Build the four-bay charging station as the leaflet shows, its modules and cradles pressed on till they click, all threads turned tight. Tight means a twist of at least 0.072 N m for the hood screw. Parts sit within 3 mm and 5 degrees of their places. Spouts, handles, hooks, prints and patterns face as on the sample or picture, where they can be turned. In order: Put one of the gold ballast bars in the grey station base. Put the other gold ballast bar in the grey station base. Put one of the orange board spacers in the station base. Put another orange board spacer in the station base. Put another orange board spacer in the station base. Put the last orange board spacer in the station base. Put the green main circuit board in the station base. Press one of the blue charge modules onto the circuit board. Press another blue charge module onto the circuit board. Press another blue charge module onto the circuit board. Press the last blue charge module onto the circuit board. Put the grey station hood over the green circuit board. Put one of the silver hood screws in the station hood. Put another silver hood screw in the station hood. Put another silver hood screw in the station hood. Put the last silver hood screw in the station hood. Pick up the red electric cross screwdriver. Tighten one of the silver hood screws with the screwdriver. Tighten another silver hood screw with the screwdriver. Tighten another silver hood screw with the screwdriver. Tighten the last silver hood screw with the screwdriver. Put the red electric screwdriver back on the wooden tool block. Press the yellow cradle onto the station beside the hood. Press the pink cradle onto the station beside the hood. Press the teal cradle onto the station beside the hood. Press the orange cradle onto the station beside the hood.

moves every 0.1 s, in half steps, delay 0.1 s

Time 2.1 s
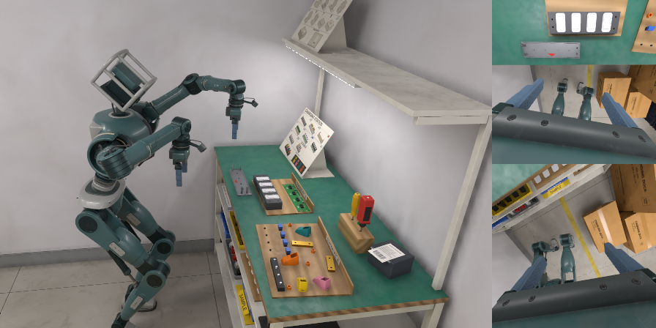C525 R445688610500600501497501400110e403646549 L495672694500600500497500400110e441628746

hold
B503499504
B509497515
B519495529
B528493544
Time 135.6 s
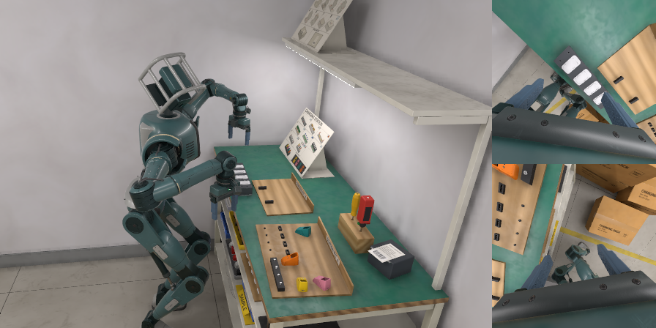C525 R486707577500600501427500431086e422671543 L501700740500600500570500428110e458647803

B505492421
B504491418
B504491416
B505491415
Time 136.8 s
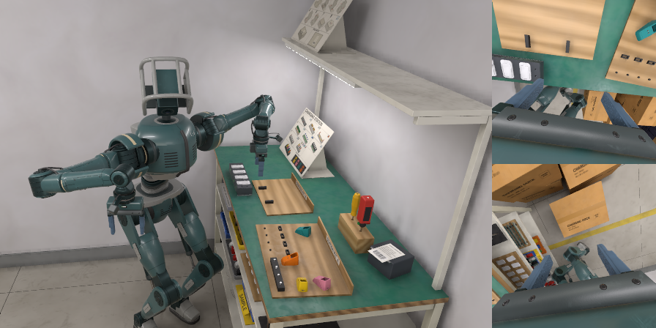C525 R406707543500600501400500495086e335671558 L523700658500600500507500400110e530647733

B503494447
B503495454
B502496462
B502497470
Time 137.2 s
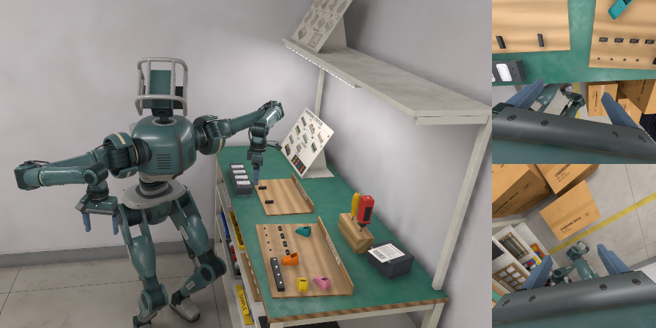C525 R385707543501600501401500511086e318671570 L519700638500600500490500400110e539647712

B501498479
B501499489
hold
hold
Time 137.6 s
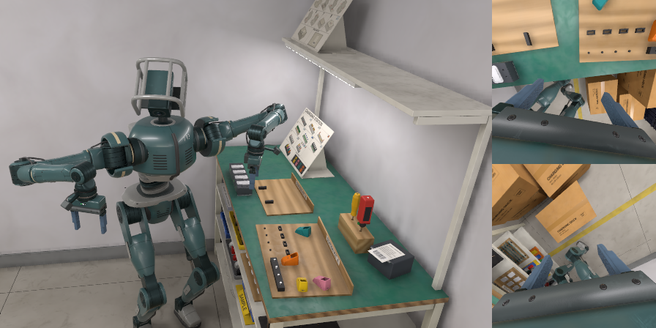C525 R377707544501600501402500517086e312671576 L517700631500600500484500401110e542647702

hold
E512500
E534500
E565501
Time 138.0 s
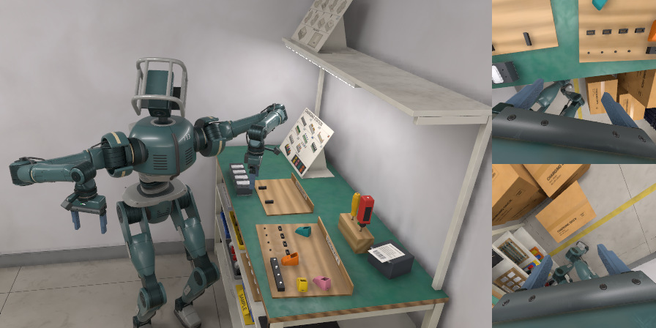C525 R377707544500600501401500517086e312671576 L517700631500600500484500401110e542647702

E597502
E625503
E647503
E661503
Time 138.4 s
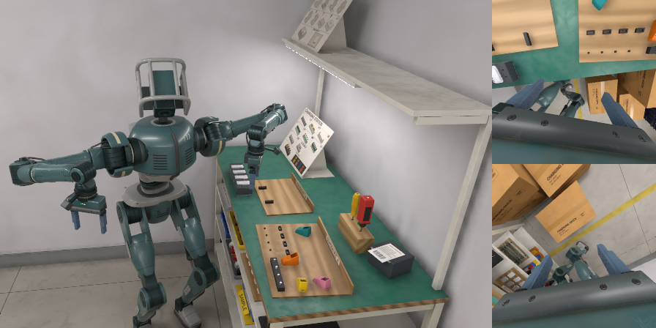C525 R377707544500600501401500517086e312671576 L517700631500600500484500401110e542647702

E666503
E661503
E648503
E626502
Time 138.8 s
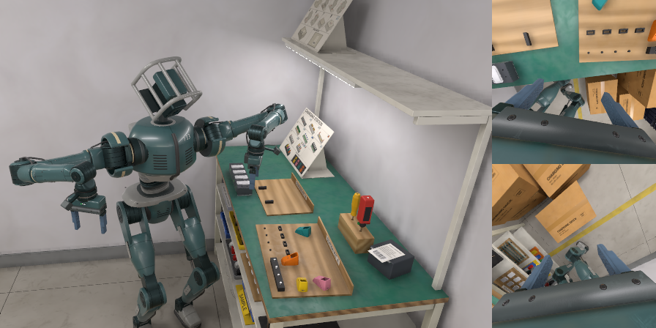C525 R377707544500600501401500517086e312671576 L517700631500600500484500401110e542647702

E598502
E564501
hold
hold
